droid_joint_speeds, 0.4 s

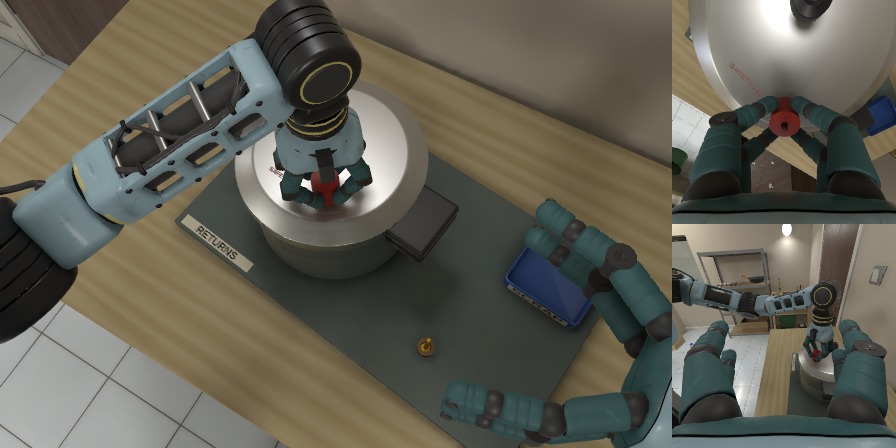R joints 34 19 -1 102 -74 89 -133, 476 -90 436, -1 100 -7, 100 1 -4, 112, tips 19 -66 131, 19 66 131, -19 66 131, -19 -66 131. L joints 64 12 -45 62 48 -107 164, 588 132 212, 0 0 -100, 67 -74 0, 12, tips 18 14 131, 19 -14 131, -19 -12 131, -19 12 131. Torso joints 794. Base. Camera 344 -61 807, 32 24 -92, 52 -86 -5

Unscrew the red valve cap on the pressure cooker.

[0.00, 0.00, 0.00, 0.00, 0.00, 0.00, 0.00, 0.00, 0.000, 0.000, 0.000, 0.000, 0.000, 0.000, 0.000, 0.000, 0.000, 0.000, 0.000, 0.000, 0.00, 0.00, 0.00, 0.00, 0.00, 0.00, 0.00, 1.00, 0.001, -0.017, -0.008, 0.000, 0.029, -0.013, 0.000, 0.026, -0.012, 0.000, -0.032, -0.013, 0.000, 0.000, 0.000, 0.000]
